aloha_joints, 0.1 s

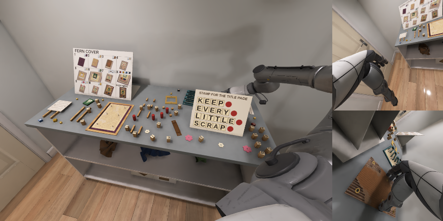R joints 24 99 -49 77 154 -38 -105, 523 -716 16, 36 -22 -91, 63 77 6, 84, tips 10 -1 134, 25 102 135, 6 95 136, -11 93 131. L joints -12 84 50 132 90 -92 35, 424 497 302, 0 0 -100, -100 0 0, 104, tips 9 10 133, 25 -112 135, 7 -113 135, -11 -113 131. Torso joints 649. Base. Head -29 41. Camera 126 -41 536, 66 -36 -66, -48 -88 0
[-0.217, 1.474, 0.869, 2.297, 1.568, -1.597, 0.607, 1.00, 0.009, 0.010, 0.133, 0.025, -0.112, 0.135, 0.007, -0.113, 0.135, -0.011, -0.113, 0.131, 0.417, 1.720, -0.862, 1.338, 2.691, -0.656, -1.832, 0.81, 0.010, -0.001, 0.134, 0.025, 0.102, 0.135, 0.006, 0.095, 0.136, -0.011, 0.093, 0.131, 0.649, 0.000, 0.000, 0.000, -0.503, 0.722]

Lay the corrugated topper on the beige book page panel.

[-0.217, 1.473, 0.869, 2.297, 1.568, -1.598, 0.606, 1.00, 0.009, 0.010, 0.133, 0.025, -0.112, 0.135, 0.007, -0.113, 0.135, -0.011, -0.113, 0.131, 0.418, 1.725, -0.860, 1.342, 2.689, -0.657, -1.827, 0.66, 0.010, 0.006, 0.135, 0.025, 0.096, 0.136, 0.006, 0.095, 0.136, -0.011, 0.092, 0.131, 0.649, 0.000, 0.000, 0.000, -0.503, 0.722]
